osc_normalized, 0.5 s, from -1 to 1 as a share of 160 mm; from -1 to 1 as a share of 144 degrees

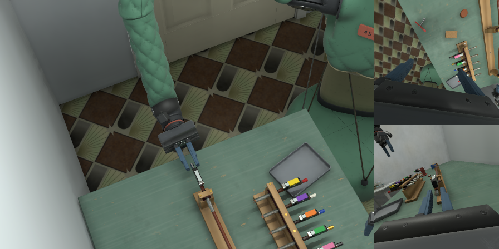R 622 -458 78, 79 61 0, 61 -78 -11, 19. L 789 77 316, 0 0 -100, 0 -100 0, 110. Camera 1332 -171 1693, -45 -18 -87, -27 96 -6

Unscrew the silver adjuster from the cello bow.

[0.001, 0.001, -0.003, 0.328, 0.255, 0.000, 0.65, 0.000, 0.000, 0.000, 0.000, 0.000, 0.000, -1.00]
